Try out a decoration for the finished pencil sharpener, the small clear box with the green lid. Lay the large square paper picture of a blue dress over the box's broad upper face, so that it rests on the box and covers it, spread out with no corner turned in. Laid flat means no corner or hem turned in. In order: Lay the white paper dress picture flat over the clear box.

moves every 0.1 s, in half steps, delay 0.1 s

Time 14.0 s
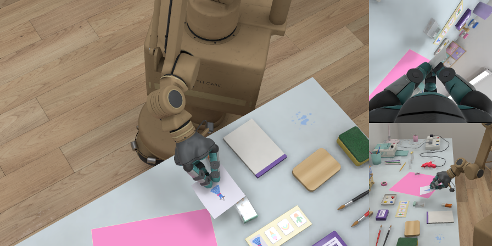C559 R524811398549559436536420453004t500490619i511507621m489507621e512698482

R573508478502500501500
R556510484
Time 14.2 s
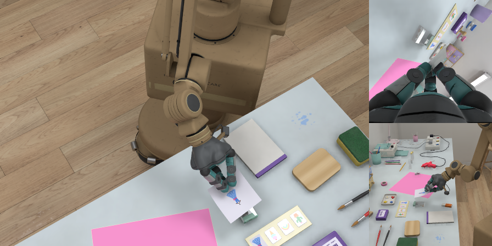C559 R533811396549560436536420452004t500490619i511507621m489507621e516699480

R538508490
R519504495
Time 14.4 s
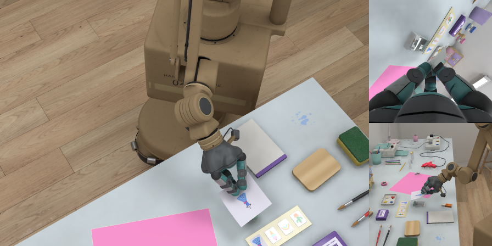C559 R538812394548560436536420452004t500490619i511507621m489507621e520699479

hold
hold
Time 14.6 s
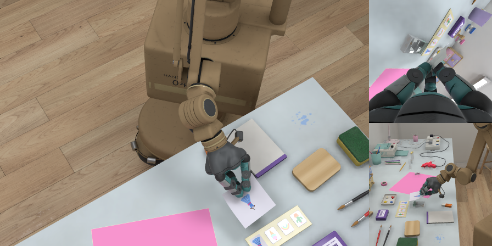C559 R540813394548560436536420452004t500490619i511507621m489507621e521700478

hold
R500514500502500501500
R500528500504500505500
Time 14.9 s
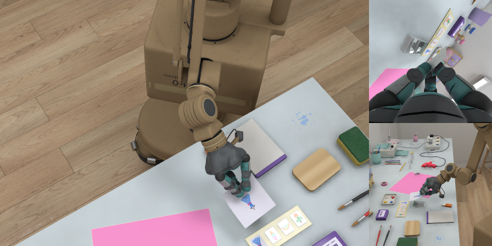C559 R540813394548560437536420452004t500490619i511507621m489507621e521700478

R500534500508500507500
R501534503509500508500
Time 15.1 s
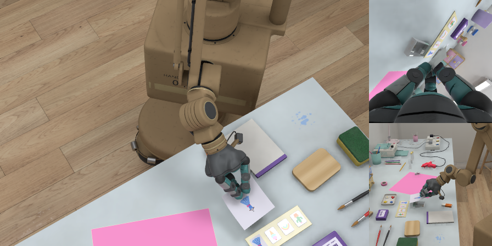C559 R540817394547562438538422450004t500490619i511507621m489507621e521701476

R502522501510500506500t500500499i499500500m501500500
R502510497510500506500t500496500i501500500m499500500
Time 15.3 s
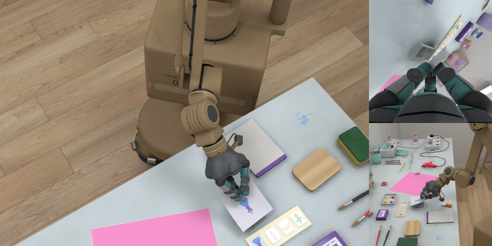C559 R540820394545566440540425448004t500490619i511507621m489507621e521703474

R502502497508500507500t500491500i504502501m496502501
R501500498506502506500t500486502i510506500m490506500
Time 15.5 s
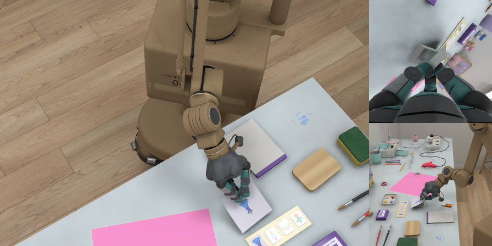C559 R540821394544569442542428445004t500488619i511506621m489506621e522703473

R501500498t500491501i510506501
Rt500495500
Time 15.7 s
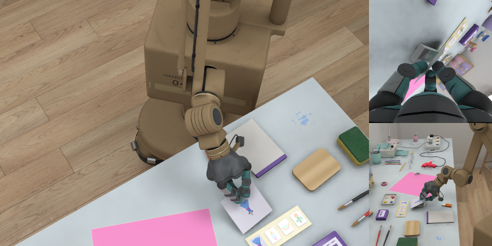C559 R540821393542571443542429443013t500480620i513508621m487508621e522703474

Ri504502498m496502498
Rt500500499m499501499
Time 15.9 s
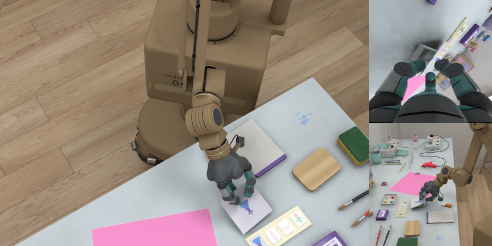C559 R540821393542571443542429443022t500478620i518511621m482511620e523703474

R497494505i501500499m499500500
R484466523t500496500i504502500m496502500
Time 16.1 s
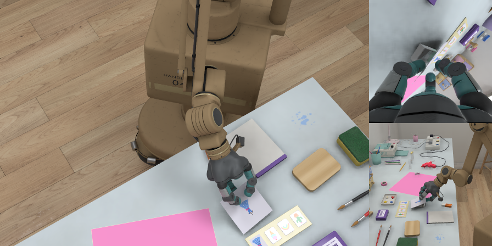C559 R540821393542571443542429443022t500478619i518511619m481511619e523703474

R467434543t500498500i502501500m498501500
R459420557t500495500i504503500m496502500
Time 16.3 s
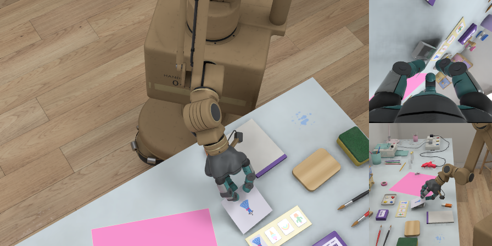C559 R538816396542571443542429443026t500477619i520511620m480512620e522700478

R460424555t500499500i502501500m498501500
R467436543t500496500i504502500m496502500
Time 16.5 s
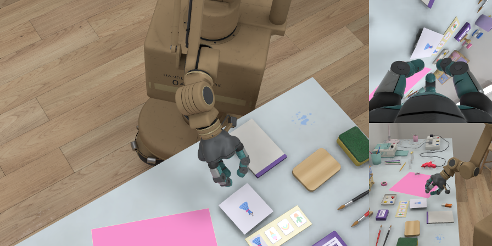C559 R533808403542571444542430443029t500475619i521512619m479512620e521693488

R474448531498500499500t500498500i502501500m498501500
R485464517t500495500i504503500m496503500
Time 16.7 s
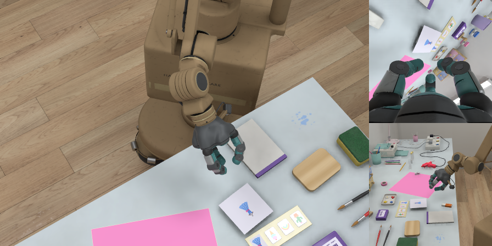C559 R530801407542571443542429443032t500473619i523513619m477513619e521689498

R496476507t500493500i507504500m493504500
R499488502t500490500i509505500m491505500
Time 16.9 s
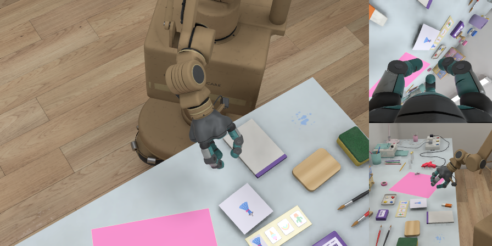C559 R529798409542571443542429443036t500471619i524514619m476514619e522687504

Rt500489500i510506500m490506500
Rt500490500i509505500m491505500
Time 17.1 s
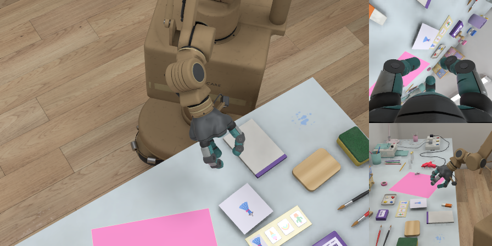C559 R529797409542571443542429444047t500465619i529517619m471517619e522686506

R500498500t500494500
hold
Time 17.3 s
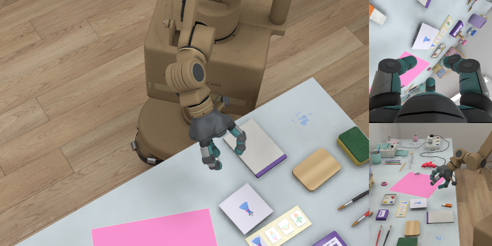C559 R529797409542570443542429444059t500459619i534520619m466520619e522686506

hold
hold
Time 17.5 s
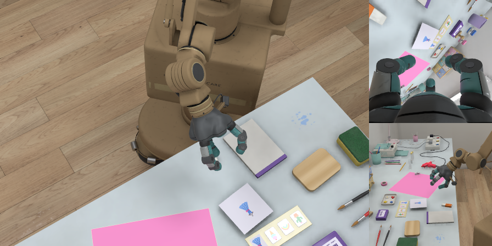C559 R529797409542570443542429444063t500458619i536521619m464521619e522686506

hold
hold
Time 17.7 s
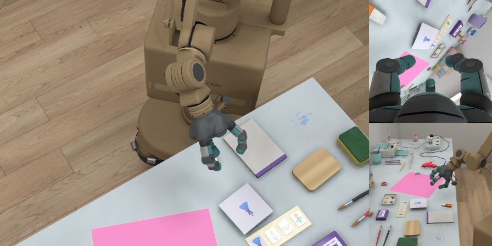C559 R529797409542570443542429444064t500458619i537521619m463521619e522686506

hold
hold
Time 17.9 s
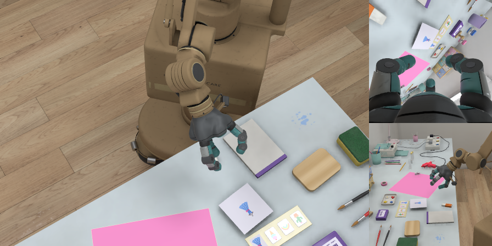C559 R529797409542570443542429444064t500458619i537521619m463521619e522686506

hold
hold
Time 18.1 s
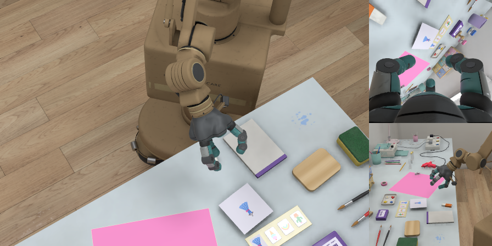C559 R529797409542570443542429444064t500458619i537521619m463521619e522686506

done
